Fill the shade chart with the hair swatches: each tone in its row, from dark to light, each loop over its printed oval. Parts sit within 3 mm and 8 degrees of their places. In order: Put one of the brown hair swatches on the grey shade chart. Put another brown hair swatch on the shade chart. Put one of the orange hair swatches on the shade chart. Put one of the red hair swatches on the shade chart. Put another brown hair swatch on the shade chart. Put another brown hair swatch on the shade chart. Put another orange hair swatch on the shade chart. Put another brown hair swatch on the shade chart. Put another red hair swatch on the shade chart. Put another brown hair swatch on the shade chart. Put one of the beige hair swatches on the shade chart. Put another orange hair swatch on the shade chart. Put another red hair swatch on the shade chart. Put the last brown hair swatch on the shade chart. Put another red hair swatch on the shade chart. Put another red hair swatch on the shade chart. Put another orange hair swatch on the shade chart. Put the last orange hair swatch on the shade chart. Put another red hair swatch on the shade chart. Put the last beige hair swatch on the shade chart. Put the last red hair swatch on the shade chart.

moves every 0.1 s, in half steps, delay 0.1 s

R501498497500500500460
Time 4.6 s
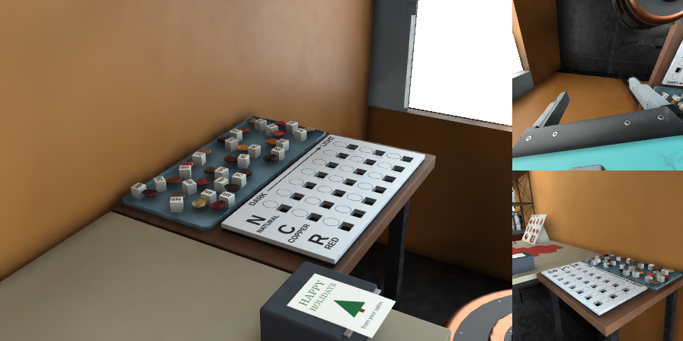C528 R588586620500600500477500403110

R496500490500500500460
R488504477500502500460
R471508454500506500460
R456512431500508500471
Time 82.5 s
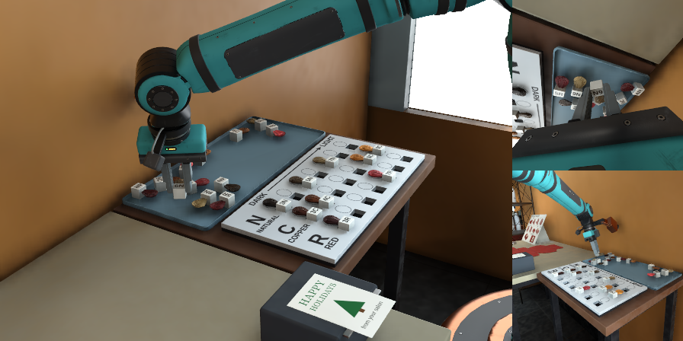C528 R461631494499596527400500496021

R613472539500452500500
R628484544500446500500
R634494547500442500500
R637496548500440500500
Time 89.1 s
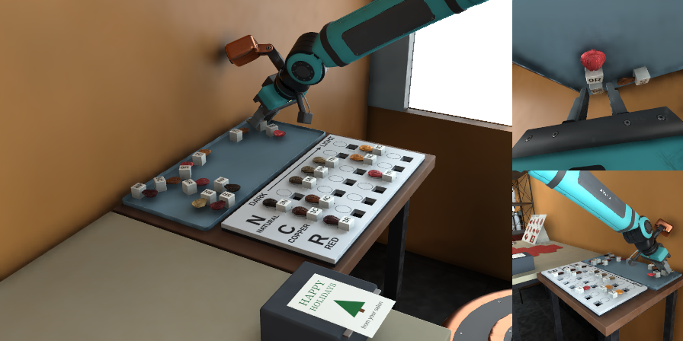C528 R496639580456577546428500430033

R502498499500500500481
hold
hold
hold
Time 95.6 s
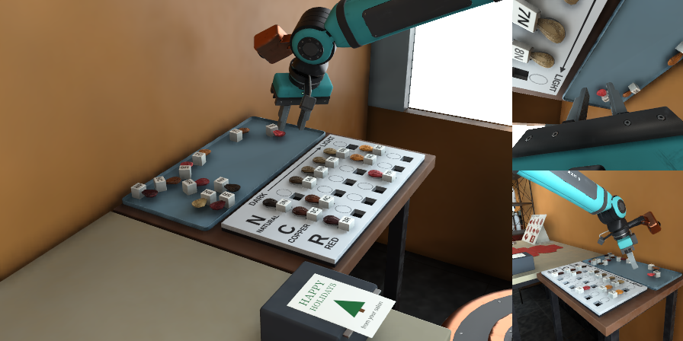C528 R507630553485594531402488488033

R390498558464590514500
R396500557467586519500
R403506552472580520500
R421514543479566518500
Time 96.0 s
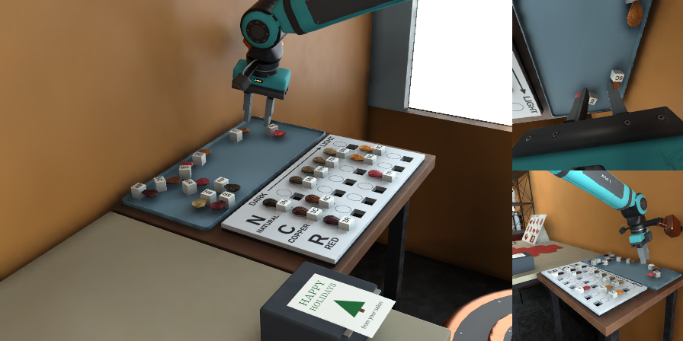C528 R491630562489597519409482538033

R441524530485548514500
R465522520490530511500
R482514509
hold
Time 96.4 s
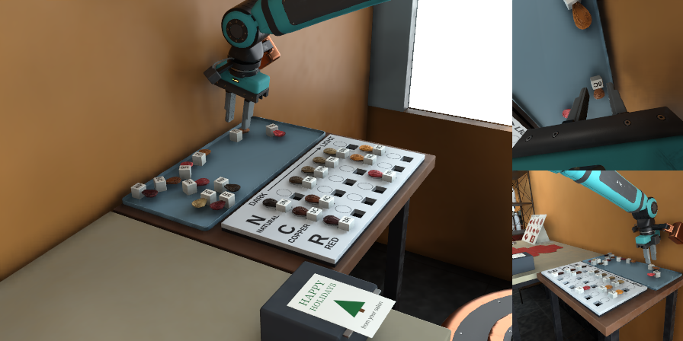C528 R483634566486598515421480558033

R497500499501502502500
hold
hold
R502500499
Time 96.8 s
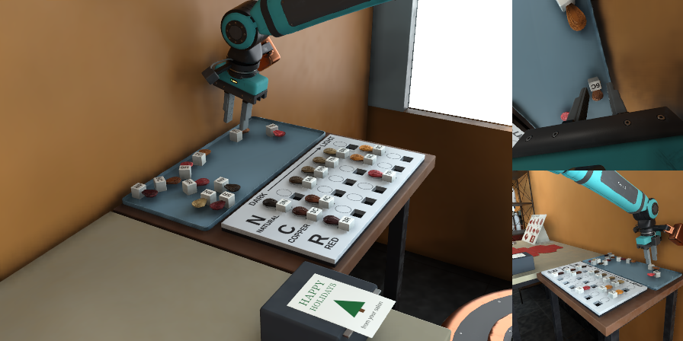C528 R482634566485598515422479558033

R502514499
R501530497
R501536497
R502530496
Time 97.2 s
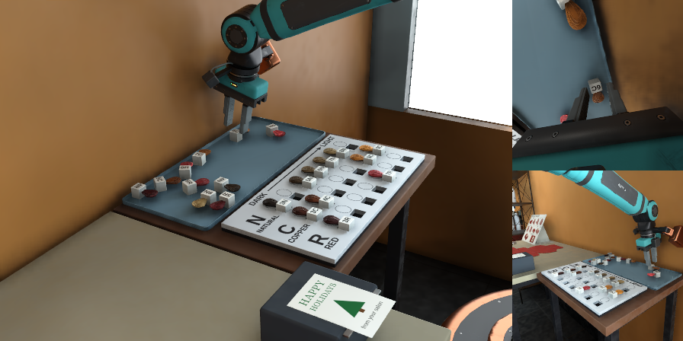C528 R482638566486598515421479558033

R502516496
hold
R502500499
R502498499500500500481
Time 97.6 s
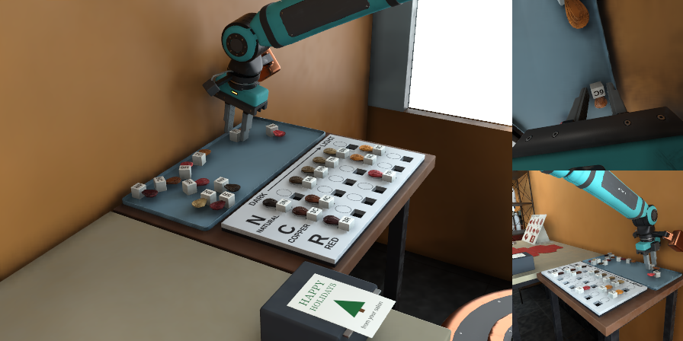C528 R482640566485598515421479558033

hold
hold
hold
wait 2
R502480499
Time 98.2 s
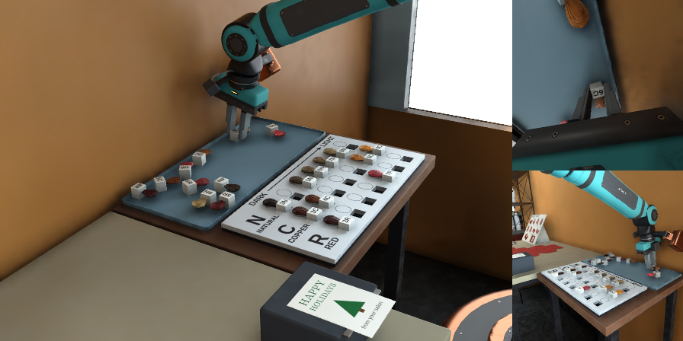C528 R483640566486598515421479558023

R502462496500498500500
R511446488500490500500
R523440473499480498500
R545444452498462497500
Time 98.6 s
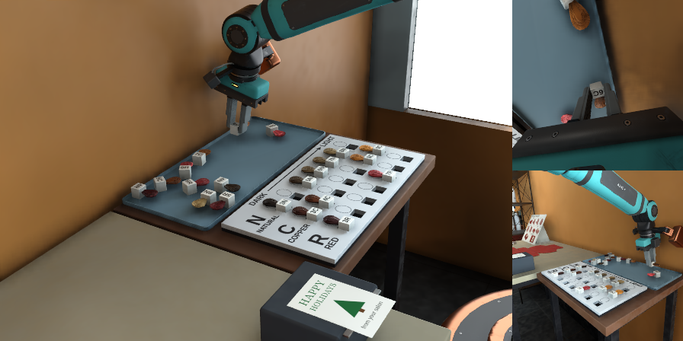C528 R484634565485598515419480555023

R563452431496448493500
R581466415497434492500
R589480405496426490500
R595490399498420489500
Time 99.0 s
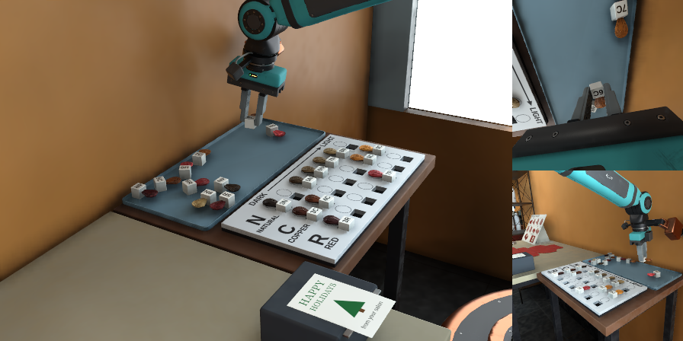C528 R495628553485599508405484526023

R596496398498418489500
R598498397500418488500
R598498397500418488500
R598498397501418490500
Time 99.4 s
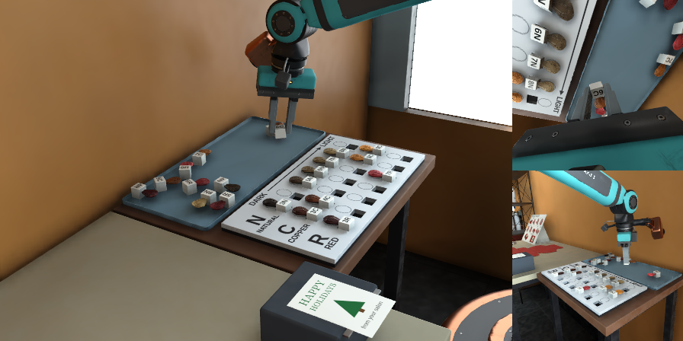C528 R510628537489599502402490482023

R598498397502418489500
R598504397504418491500
R597510400504420491500
R590520407505424492500
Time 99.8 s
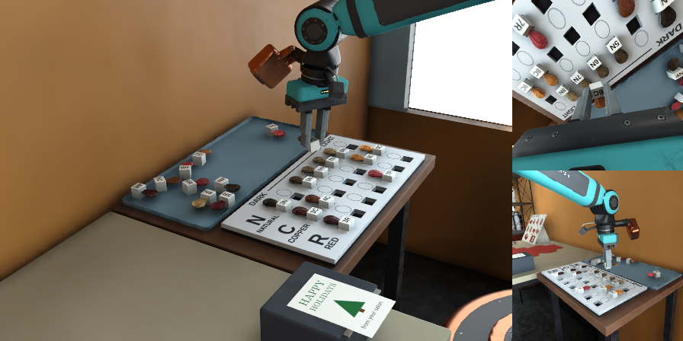C528 R525629521494600501419496441023

R580528418506432494500
R562532434504448495500
R546534454502462496500
R528524473
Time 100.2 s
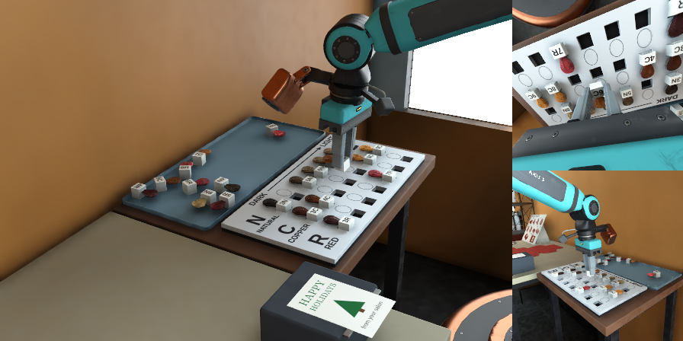C528 R536633510497600502442500418023

hold
hold
hold
hold
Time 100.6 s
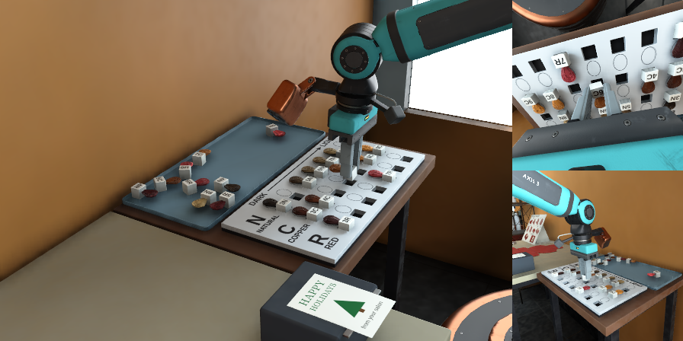C528 R537635508497600502446500416023

R502500499493500504500
R501500497487500509500
R501502497481500512500
R502502499481500512500
R500500500488500510500
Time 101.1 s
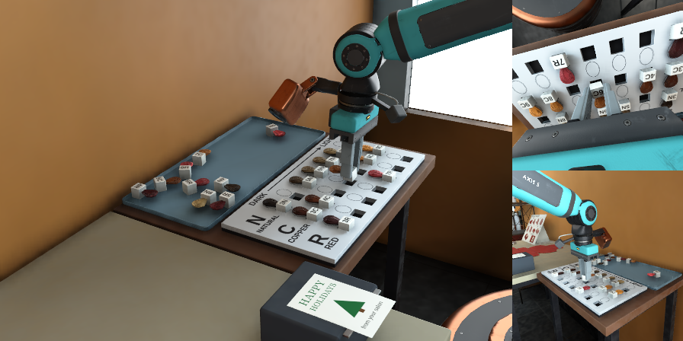C528 R537636508493600495446492416023

R500498500493500507500
hold
hold
hold
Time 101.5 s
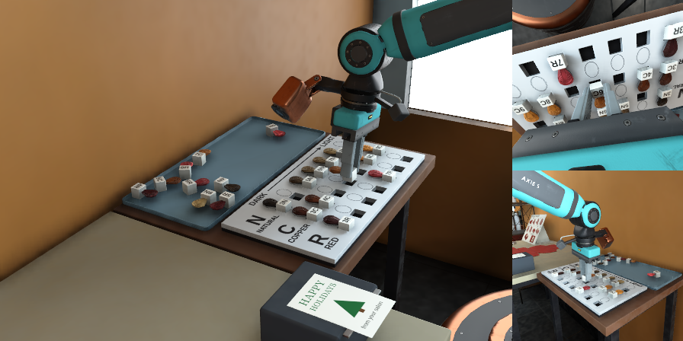C528 R537636508489599490447486417023

hold
R502502499
R502504499
R502512499
R502518499
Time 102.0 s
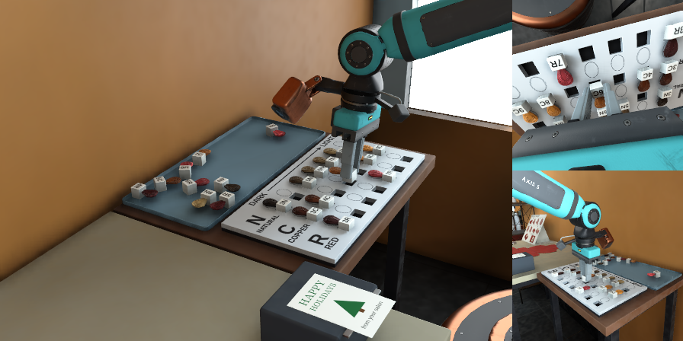C528 R537637508489599490447486417023

R502516499
hold
R503504501498500501500
hold
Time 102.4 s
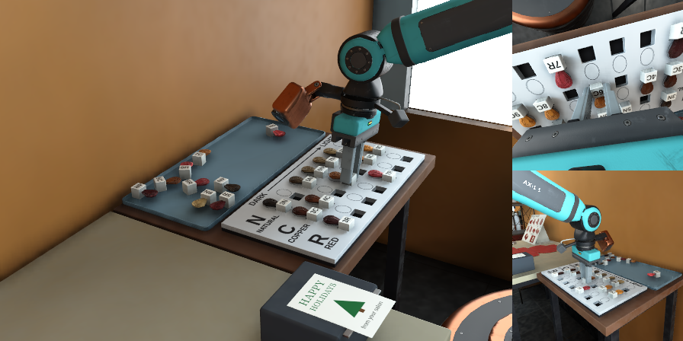C528 R537639508489599490447486417023

hold
hold
R500498500500500500510
R500498500500500500505
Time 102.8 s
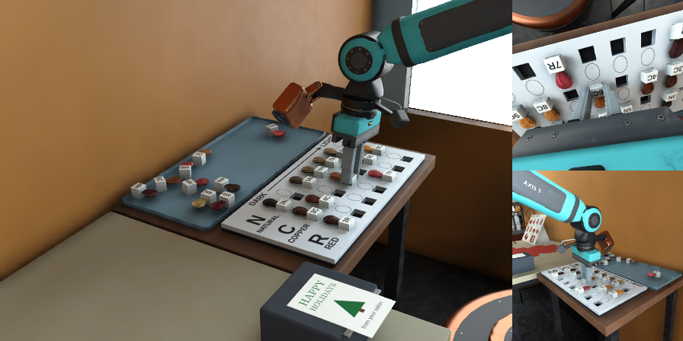C528 R537639508489599490447485417024

hold
hold
R502498499
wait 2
R502480499
R499460498
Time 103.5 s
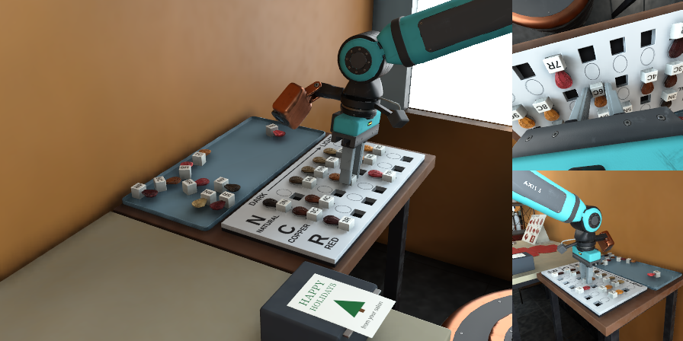C528 R537639508489599490447485417028

R486446500502512499500
R464444499502526499500
R431458499502552496500
R402476499502572496500
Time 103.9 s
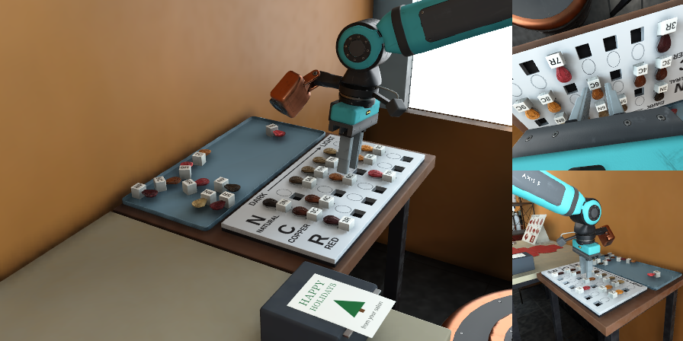C528 R534632508489599491440486421028

R377490500503592493500
R361496501503602493500
R352498499502610492500
R350498499500612493500
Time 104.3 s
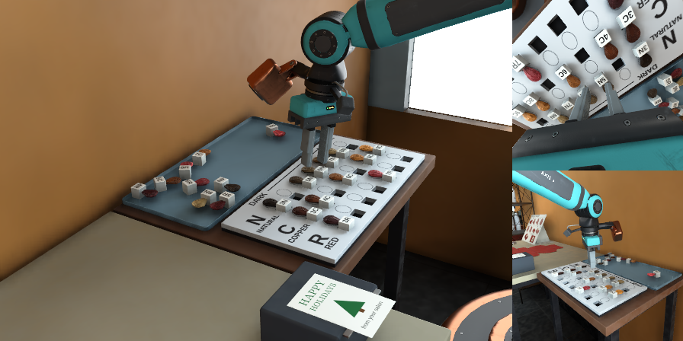C528 R515630508490599498410490459028

R348498500500614493500
R347498498498614494500
R348498500497614492500
R350500499496612493500
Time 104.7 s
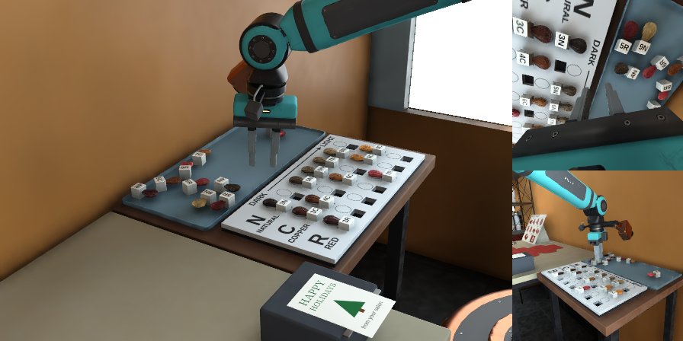C528 R490630508495600502402495519028

R360508499494604494500
R376518499495592496500
R405526499496572498500
R433528500497550499500
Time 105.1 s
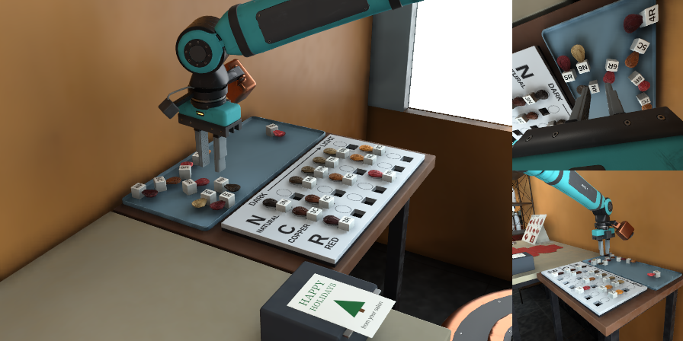C528 R469631508500600501427499568028

R462520500497530499500
R481512500498516501500
hold
hold
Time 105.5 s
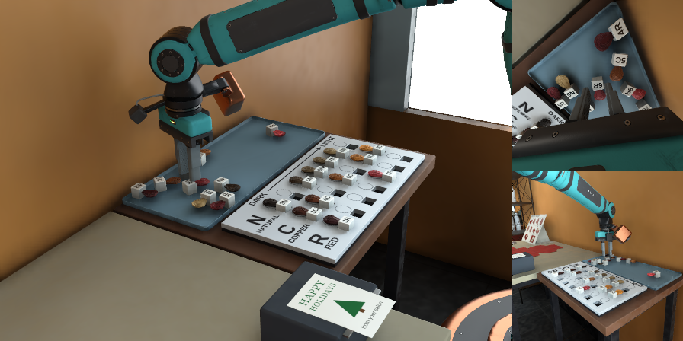C528 R462635508500600500440500580028

hold
hold
R502512499500504500500
R502524499500510500500
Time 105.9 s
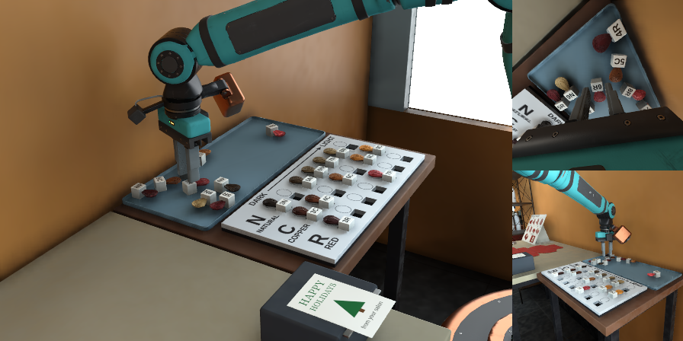C528 R462635508500600500441500581028

R502530499
R502526499
hold
hold
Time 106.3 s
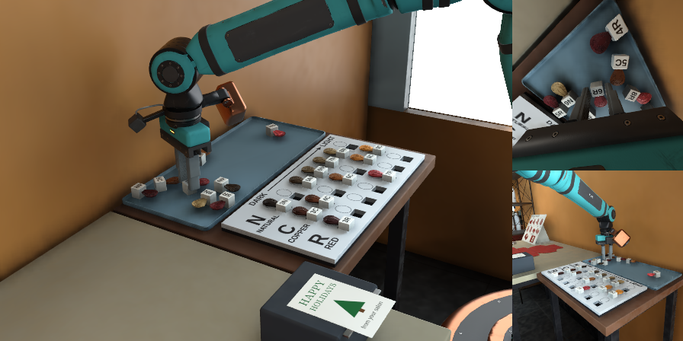C528 R462640508500600500444500583028

hold
R502498499500500500487
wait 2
R503498501
hold
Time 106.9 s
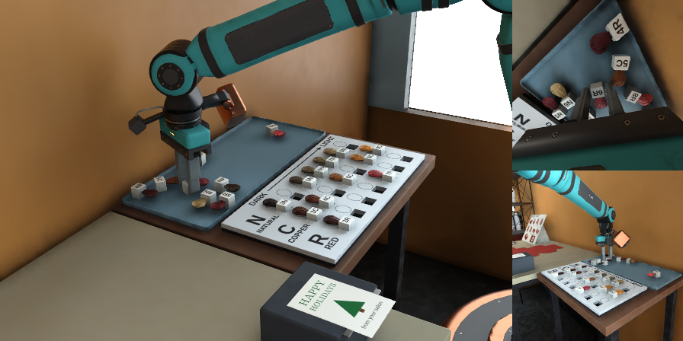C528 R462640508500600500444500583022

hold
hold
R502498499500500500490
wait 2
R502480499
R504462500
R516444499500490500500
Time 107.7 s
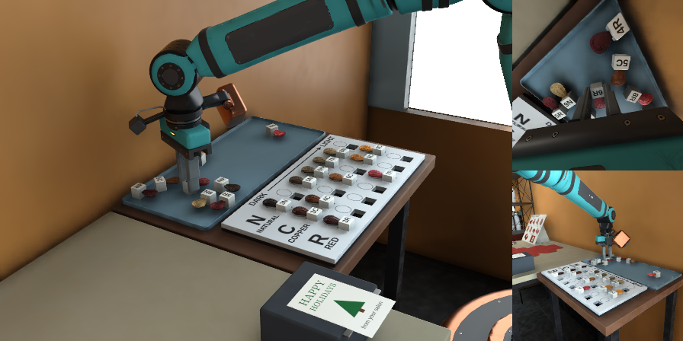C528 R462639508500600500444500583021

R534440497500478500500
R563444495500460500500
R590452492500444500500
R614466489500430500500
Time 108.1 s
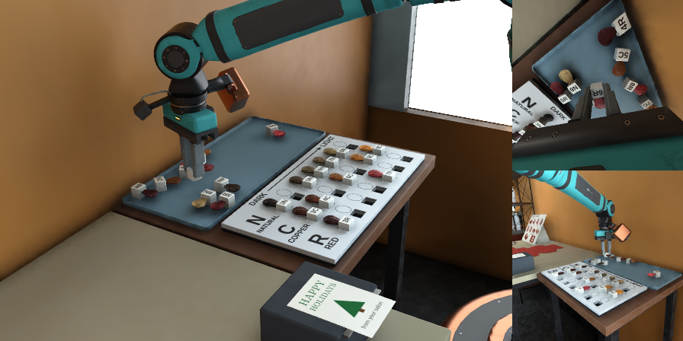C528 R467631508500600500434500575021

R627480488500422500500
R633492486500416500500
R636496487500414500500
R636498487500412500500
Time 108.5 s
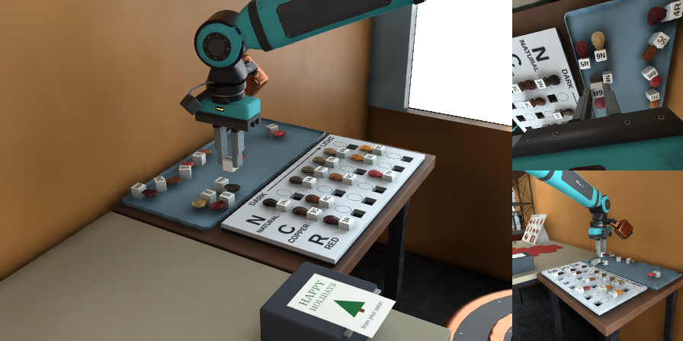C528 R487628506500600500409500540021

R636498487500412500500
R637498488500412500500
R637498488500414500500
R639498487502414499500
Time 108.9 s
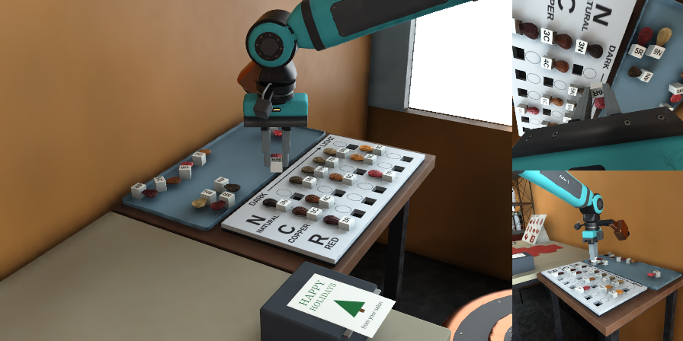C528 R508628504500600500400500493021

R638500486502414499500
R638506486500412500500
R635514488500414500500
R626524489500418500500
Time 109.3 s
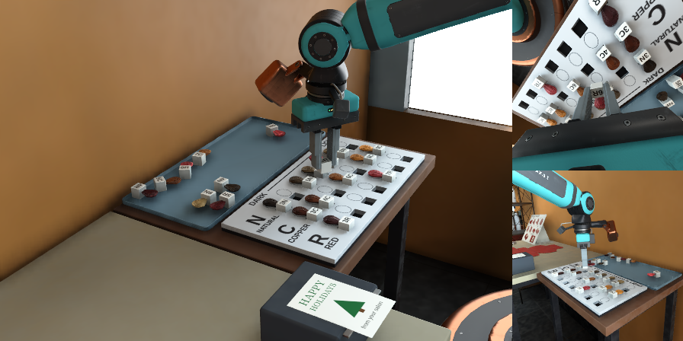C528 R530628502500600500415500448021

R614530489500428500500
R589534491499444498500
R565534494499460498500
R538524497
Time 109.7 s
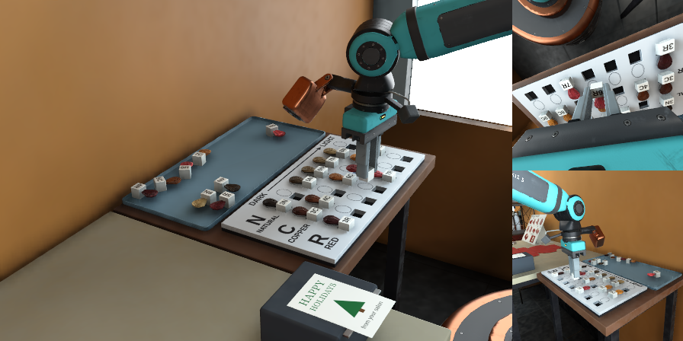C528 R547633500500600500440500420021

R518512498500488500500
hold
hold
hold
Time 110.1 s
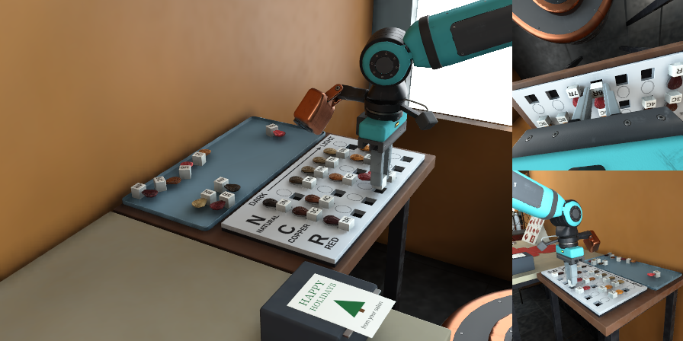C528 R550636500500600500446500416021

hold
R503504501
R503508501
R503518501
R502522499
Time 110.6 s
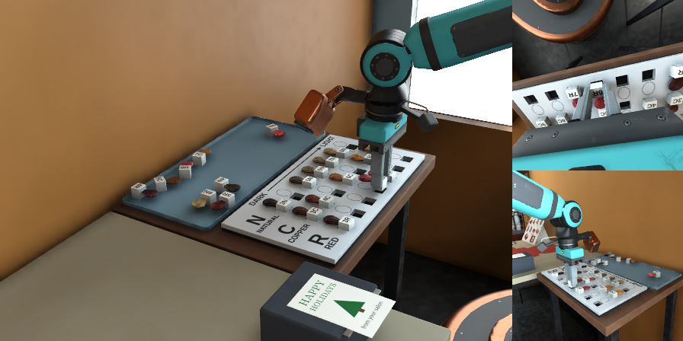C528 R550637500500600500446500416021

R502518499
R502512499502500499512
R502504499
hold
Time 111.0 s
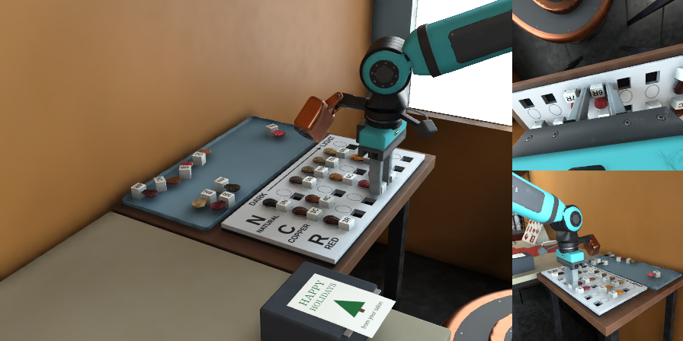C528 R550640500500600500446500416033

hold
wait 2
R502480499
R500462500500498500500
R489446502498484501500
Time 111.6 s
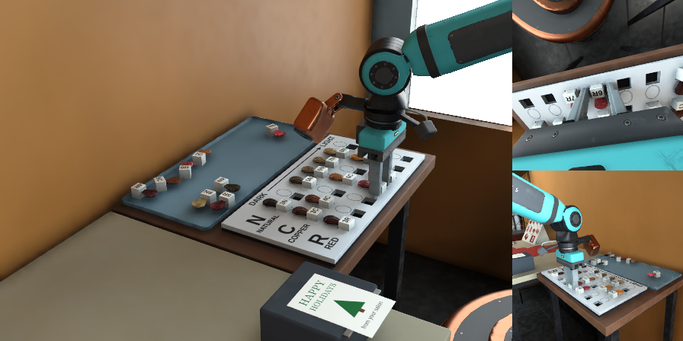C528 R550639500501600500446501416033

R474442504498466501500
R449454506500438500500
R427472509500410500500
R409486510500388500500
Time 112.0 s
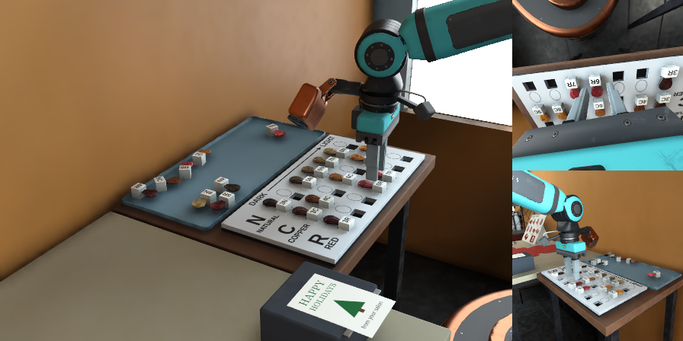C528 R545631500500600500465500406033

R397494514500372500500
R393496514500366500500
R390498513498362501500
R390498513498362501500
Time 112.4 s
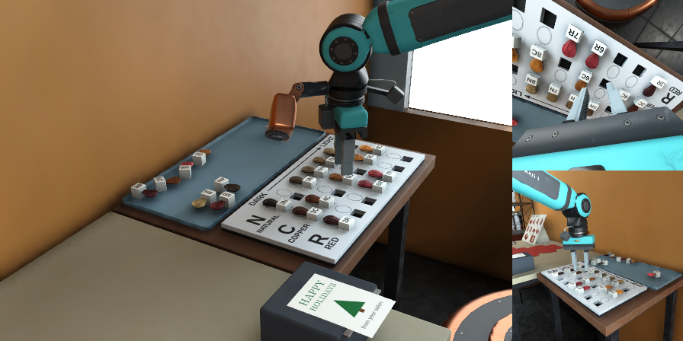C528 R529630503501600501532500405033

R388498514498360501500
R388498514500360500500
R388498514500360500500
R390498513500360500500
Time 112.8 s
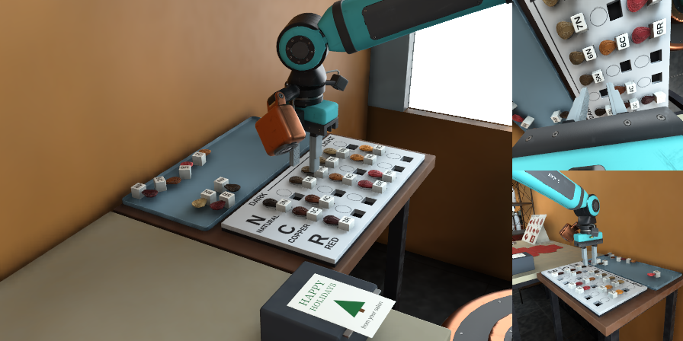C528 R511630505500600500589500454033

R390498513500360500500
R390498513500362500500
R391500515500364500500
R397508514500372500500
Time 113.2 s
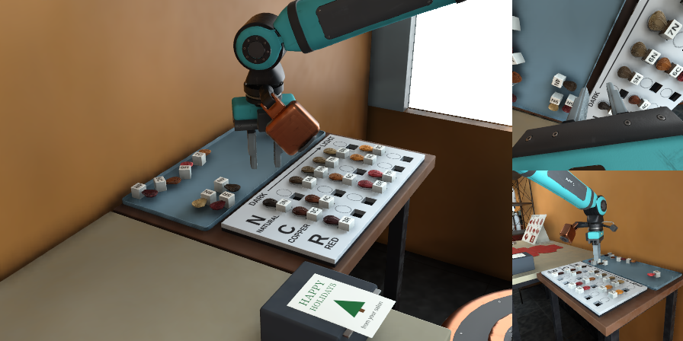C528 R494630507500600500596500529033

R408518512500384500500
R430526509500408500500
R451530505501434502500
R472522504501462502500
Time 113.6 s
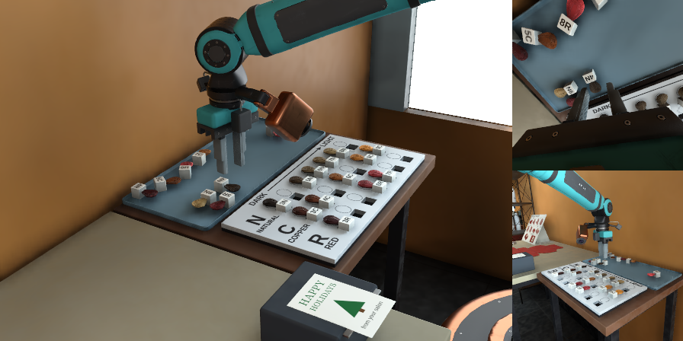C528 R479633509500600500562500578033

hold
hold
hold
hold
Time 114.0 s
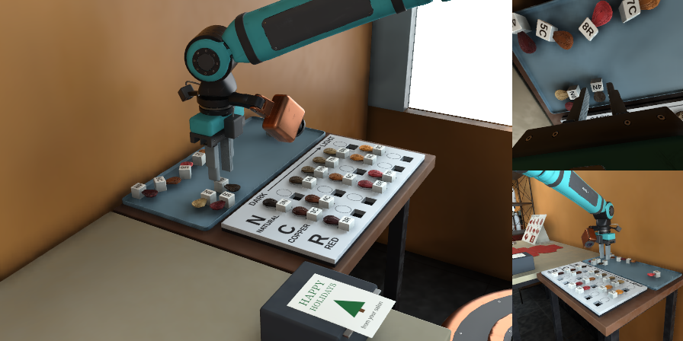C528 R477635509500600500552500585033

R502498499
R502500499
R502512499500504500500
R502524499500506500500
R502528499500506500500
